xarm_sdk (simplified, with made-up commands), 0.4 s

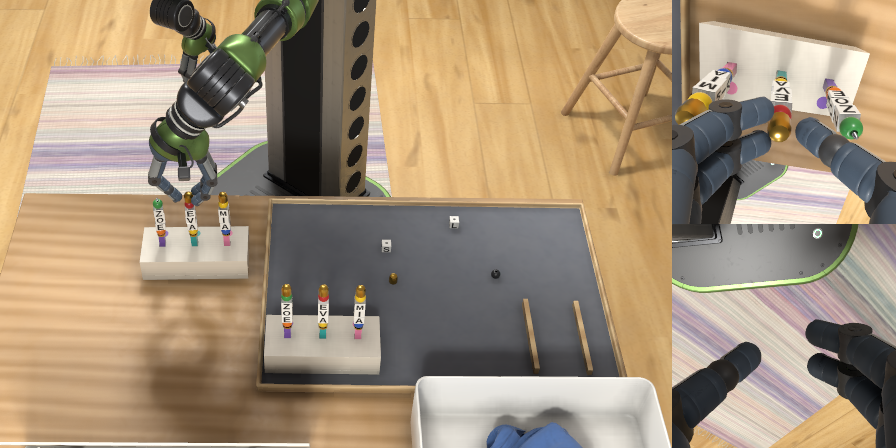R 73 -199 641, 0 -1 -100, 100 0 0, 27, tips 0 -23 145, 12 22 147, -12 22 147. L 603 319 989, -1 -1 -100, 71 -71 0, 14, tips 0 16 145, 12 -15 146, -12 -15 146. Base. Camera 1330 1181 2102, -54 -42 -73, -63 78 2
right.set_servo_cartesian([73.3, -198.7, 640.7, 179.9, 0.3, 90.2])
right.set_gripper_position(184)
right.move_thumb(0.0, -22.9, 145.5)
right.move_index(11.5, 21.6, 146.7)
right.move_middle(-11.5, 21.6, 146.7)
left.set_servo_cartesian([603.5, 318.7, 988.9, -179.9, 0.5, 45.1])
left.set_gripper_position(92)
left.move_thumb(0.0, 15.9, 145.1)
left.move_index(11.5, -14.7, 146.4)
left.move_middle(-11.5, -14.9, 146.5)
base.move(0.0, 0.0, 0.0)

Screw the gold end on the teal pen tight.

right.set_servo_cartesian([73.3, -198.6, 640.7, 179.9, 0.3, 90.2])
right.set_gripper_position(183)
right.move_thumb(0.0, -23.1, 145.6)
right.move_index(11.5, 21.2, 147.1)
right.move_middle(-11.5, 21.2, 147.1)
left.set_servo_cartesian([604.3, 321.3, 989.5, -180.2, 0.1, 91.0])
left.set_gripper_position(69)
left.move_thumb(0.0, 13.4, 145.1)
left.move_index(11.5, -11.1, 146.5)
left.move_middle(-11.5, -10.9, 146.5)
base.move(0.1, 0.1, 0.0)
